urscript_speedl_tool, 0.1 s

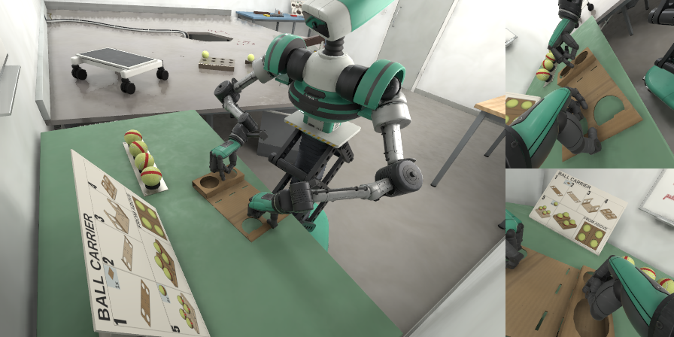R -51 576 692, -6 91 -40, -73 -32 -60, 0, tips 22 44 81, 18 42 122, 6 44 74, -10 40 66, -22 39 59. L 90 611 549, -5 100 4, 70 6 -71, 25, tips 16 -19 106, 16 -75 108, 7 -44 74, -10 -40 66, -21 -39 59. Base. Camera 613, 6 60 80, 99 -10 0

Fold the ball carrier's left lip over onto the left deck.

speedl(in_tool([0.000, 0.000, 0.000, 0.00, 0.00, 0.00]), a=5) # right
rq_move(255) # right
set_thumb([0.000, 0.000, 0.000]) # right
set_index([0.000, 0.000, 0.000]) # right
set_middle([0.000, 0.000, 0.000]) # right
set_ring([0.000, 0.000, 0.000]) # right
set_little([0.000, 0.000, 0.000]) # right
speedl(in_tool([0.007, 0.004, -0.041, 0.00, 0.00, 0.00]), a=5) # left
rq_move(179) # left
set_thumb([0.007, 0.015, 0.004]) # left
set_index([0.000, 0.000, 0.000]) # left
set_middle([0.000, 0.000, 0.000]) # left
set_ring([0.000, 0.000, 0.000]) # left
set_little([0.000, 0.000, 0.000]) # left
set_base([0.000, 0.000, 0.00])
